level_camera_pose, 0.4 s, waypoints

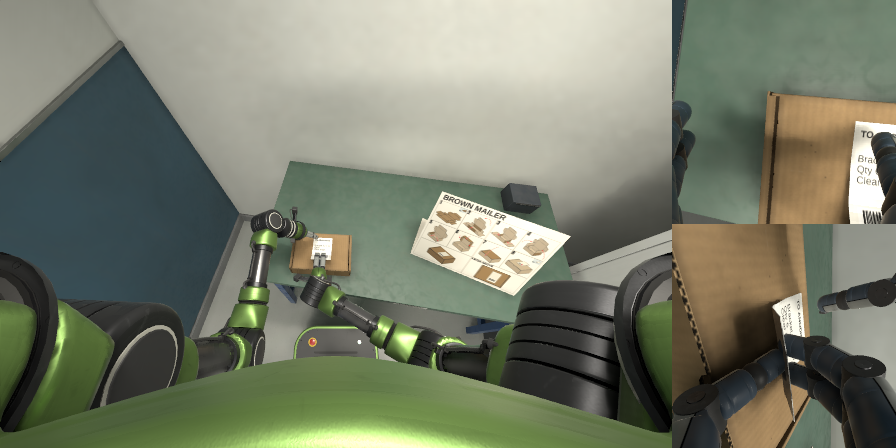R -59 885 322, 1 47 88, 5 -88 47, 0, tips 0 -6 144, 12 5 146, -12 5 145. L -153 864 409, -8 95 31, 99 10 -6, 126, tips 0 75 145, 12 -74 147, -12 -74 147. Base. Head 0 62. Camera 981, 0 88 47, 100 0 0
R485721331501547588505412547000t500500500i500500500m500500500 L462716352492595531599510494126t500500500i500500500m500500500 B500500500 E500500

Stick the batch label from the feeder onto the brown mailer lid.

R485721330t500511495i500486493m500487493 L468722351493595532599510495126i500501500
